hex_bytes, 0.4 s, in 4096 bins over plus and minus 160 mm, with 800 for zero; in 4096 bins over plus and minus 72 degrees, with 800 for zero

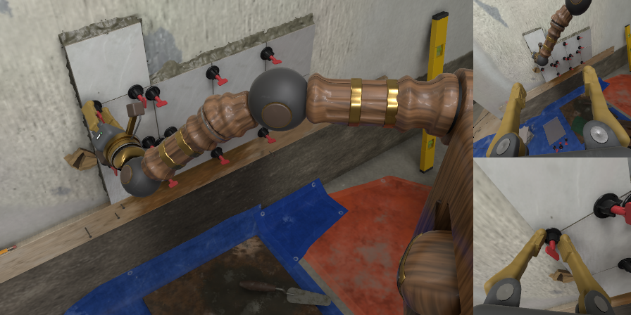R -285 649 762, -54 0 84, 56 74 36, 23. L -24 579 255, -20 7 98, 98 7 19, 100. Camera 1373, 0 72 70, 100 0 0

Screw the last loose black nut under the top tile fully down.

80080180080C7FF80DE56800800800800800800000
